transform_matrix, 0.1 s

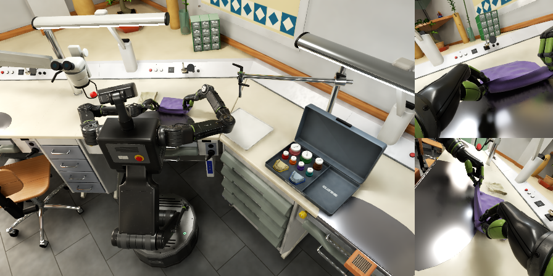R 478 -206 45, -15 26 -95, 43 89 17, 0, tips 17 56 118, 25 58 126, 5 44 120, -10 43 56, -22 42 51. L 481 1 49, 35 -42 -84, -93 -1 -38, 0, tips 19 -54 119, 30 -55 126, 5 -42 119, -10 -43 56, -22 -42 51. Base. Camera -938 -536 1235, 69 10 -71, 8 -99 -6
right matrix: -0.892 0.426 -0.153 0.478 0.380 0.889 0.255 -0.206 0.245 0.169 -0.955 0.045; gripper: 0.000; thumb: 0.017 0.056 0.118; index: 0.025 0.058 0.126; middle: 0.005 0.044 0.120; ring: -0.010 0.043 0.056; little: -0.022 0.042 0.051
left matrix: -0.150 -0.925 0.349 0.481 -0.909 -0.009 -0.416 0.001 0.388 -0.380 -0.840 0.049; gripper: 0.000; thumb: 0.019 -0.054 0.119; index: 0.030 -0.055 0.126; middle: 0.005 -0.042 0.119; ring: -0.010 -0.043 0.056; little: -0.022 -0.042 0.051
base: 0.000 0.000 0.000

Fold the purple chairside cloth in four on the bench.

right matrix: -0.908 0.401 -0.118 0.481 0.368 0.901 0.228 -0.205 0.198 0.164 -0.966 0.061; thumb: 0.020 0.073 0.106; index: 0.020 0.039 0.118; middle: 0.005 0.039 0.117; little: -0.021 0.041 0.052
left matrix: -0.153 -0.943 0.294 0.490 -0.905 0.014 -0.426 0.001 0.397 -0.332 -0.856 0.064; thumb: 0.020 -0.073 0.107; index: 0.020 -0.037 0.117; middle: 0.005 -0.037 0.116; little: -0.021 -0.041 0.052
